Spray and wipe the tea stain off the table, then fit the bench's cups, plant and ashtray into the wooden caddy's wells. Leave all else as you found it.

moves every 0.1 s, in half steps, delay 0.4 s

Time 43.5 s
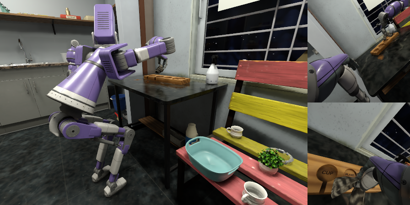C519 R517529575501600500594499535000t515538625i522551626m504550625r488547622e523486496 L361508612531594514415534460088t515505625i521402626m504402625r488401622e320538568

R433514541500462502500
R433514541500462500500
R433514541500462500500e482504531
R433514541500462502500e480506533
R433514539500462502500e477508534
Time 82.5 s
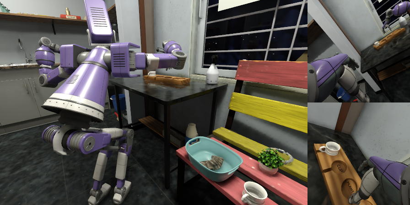C519 R534530574499600501526499596079t515500625i521593625m504594626r487594622e541508481 L335508562525594523431534436088t515505625i521402626m504402625r488401622e310538507

B460480428
B463482434
B467483440
B472485447
B476488456
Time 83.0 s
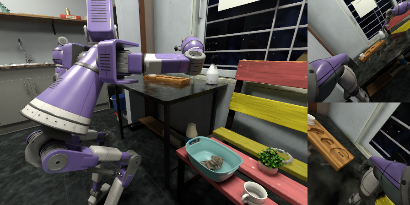C519 R567530507499600501553499584079t515500625i521593625m504594626r487594622e546508416 L373509554531594515416534459088t515505625i521402626m504402625r488401622e333538509

B481490465
B487493476
B494496488
hold
hold
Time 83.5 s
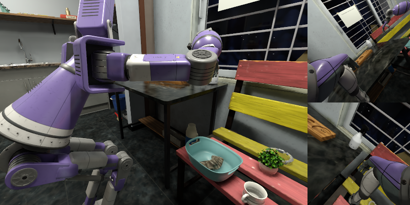C519 R577530452500600502571499571079t515500625i521593625m504594626r487594622e537508368 L398508540533594508409534478088t515505625i521402626m504402625r488401622e349538505

hold
hold
hold
R504514474500508500500t500498500i500502500m500501500r500502500
R508530444500518500500
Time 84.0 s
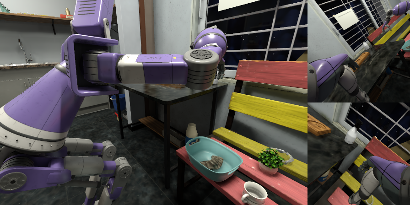C519 R578530441500600501574499567079t515500625i521593625m504594626r487594622e534508358 L403509537534594506408534482088t515505625i521402626m504402625r488401622e353538504

R512542423500526500500
R512546419500528500500m500501500
R514552415500528500500
R514554419500528502500
R512558421498530502500
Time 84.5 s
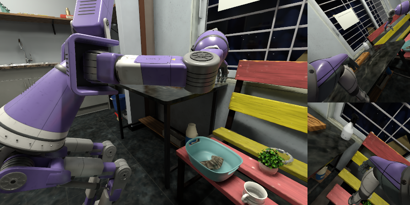C519 R579534433500600501580499561081t515498625i522595625m504595626r487596622e532510353 L403508537534594506408535482088t515505625i521402626m504402625r488401622e353538504

R512562419498530500500
R512562421500528500500
R512562421500528500500
R512564421498530500500
R513560425498530500500
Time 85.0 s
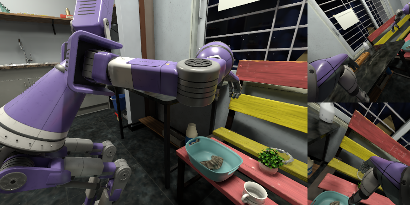C519 R583549410500600501593500536082t515498625i522595625m504595626r487596622e526513336 L403508537534594506408535482088t515505625i521402626m504402625r488401622e353538504

R514562423500528500500
R512562423500528500500
R512562421500530500500
R512562423500528500500
R512564423498528500500
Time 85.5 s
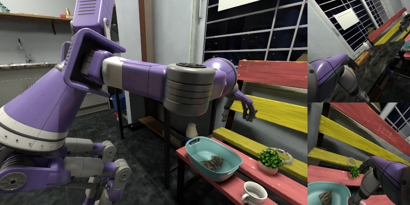C519 R587566389500600500600499509082t515498625i522595625m504595626r487596622e518514325 L403508537534594506408535482088t515505625i521402626m504402625r488401622e353538504

R511564427498530500500
R511566429500530500500
R511568429500528500500
R508560440500524500500
R507550452498520500500
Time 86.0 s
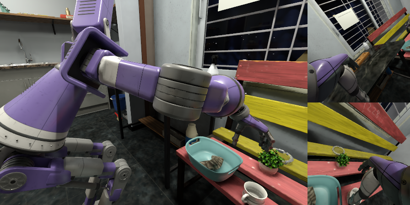C519 R590584367500600500598500482082t515498625i522595625m504595626r487596622e514514320 L403508537534594506408535482088t515505625i521402626m504402625r488401622e353538504

R504528476498512500500
R500508494
hold
hold
hold
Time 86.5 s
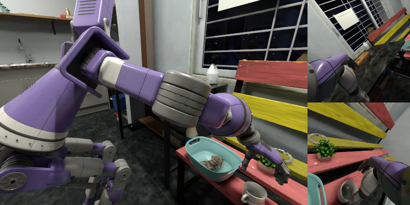C519 R593599351500600500592500460082t515498625i522595625m504595626r487596622e514518321 L403508537534594506408535482088t515505625i521402626m504402625r488401622e353538504

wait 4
R502500504
hold
hold
hold
R496530502
R494562502e509522517
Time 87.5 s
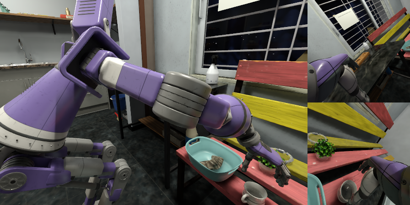C519 R593600352500600500591500460082t515498625i522595625m504595626r487596622e514519321 L403508537534594506408535482088t515505625i521402626m504402625r488401622e353538504

R496572502e512526523
R498562502
R498560500
R500554500
R500532500
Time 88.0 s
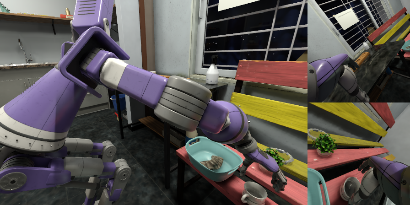C519 R592608352500600500591500460082t515498625i522595625m504595626r487596622e515522323 L403508537534594506408535482088t515505625i521402626m504402625r488401622e353538504

R498512500
hold
R500500500t500502500i499497500m500498500r500497500
Rt500504500i499495500m500495500r500495500
Ri500495500r500495500
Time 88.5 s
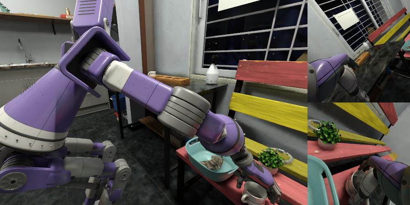C519 R592621352500600500591500460082t515498625i522595625m504595626r487596622e517529329 L403508537534594506408535482088t515505625i521402626m504402625r488401622e353538504

Rt500503500i500495500m500495500r500495500
Rt500503500i500495500m500495500r500495500
Rt500503500i500495500m500495500r500495500
Rt500503500i500495500m500495500r500495500
Rt500503500i500495500m500495500r500495500
Rt500503500i500495500m500495500r500495500
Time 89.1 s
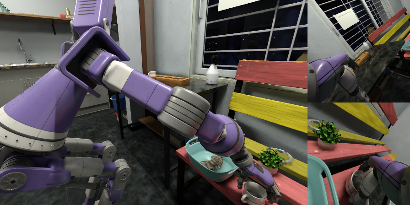C519 R592621352500600500591500460073t515502625i521589625m504590626r487590622e517529329 L403508537534594506408535482088t515505625i521402626m504402625r488401622e353538504

Rt500504500i500495500m500495500r500495500
Rt500499500i500495500m500500499r500495500
Rt500503500i500499500m500499499r500496500
Rt500510500i500497500m500498499
Rt500516499i500494499m500496499
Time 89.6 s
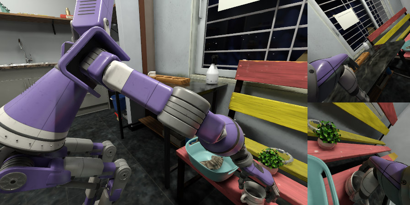C519 R592621352500600500591500460061t515506625i521582625m504583626r487582622e517529329 L403508537534594506408535482088t515505625i521402626m504402625r488401622e353538504

Ri500493499r500498500
Rt500515499i500491499m500493499r500497500
Rt500514499
hold
Rr501497499
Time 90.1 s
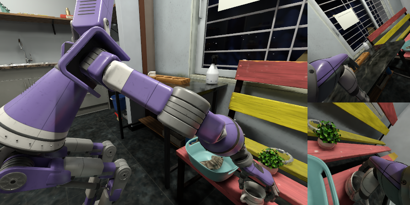C519 R592621352500600500591500460059t515508625i521580625m504583625r487578622e517529329 L403508537534594506408535482088t515505625i521402626m504402625r488401622e353538504

R500494500
R500466500
R500432500
R500406500
R500396500
R502392500
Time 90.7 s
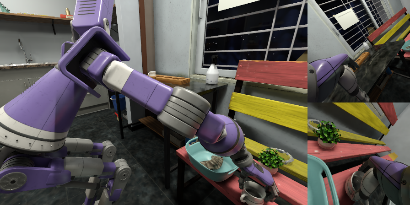C519 R592621352500600500591500460057t516508624i521579625m504582625r488577621e517529329 L403508537534594506408535482088t515505625i521402626m504402625r488401622e353538504

R500392500
R500394500
R500392500
R500392500
R502392500
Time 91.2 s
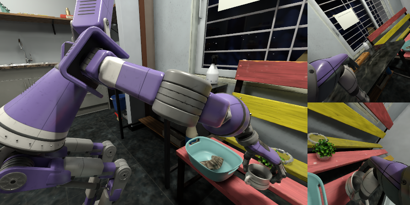C519 R592596352501600500591499459057t516508624i521579625m504582625r488577621e514517320 L403508537534594506408534482088t515505625i521402626m504402625r488401622e353538504

R502392500
R500392500
R500392500t498515499i499492499r500498500
R500390500
R500396500
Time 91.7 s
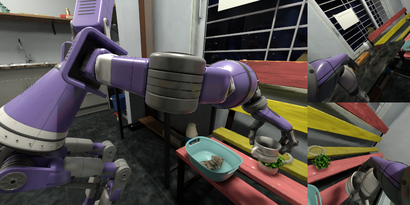C519 R592567352500600500591499459057t516508624i521579625m504582625r488577621e510508315 L403508537534594506408534482088t515505625i521402626m504402625r488401622e353538504

R502396500
R500408500
R500424502e521492518
R500456500500500500500
R500484500
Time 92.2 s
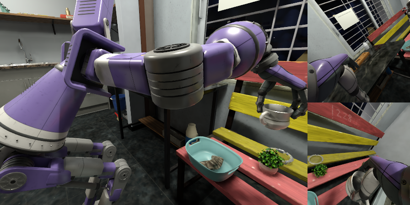C519 R592537352500600500591500460057t515508624i521579625m504582625r487577622e511506316 L403508537534594506408534482088t515505625i521402626m504402625r488401622e353538504

hold
hold
hold
Rt500515499 B501502502
B502505505
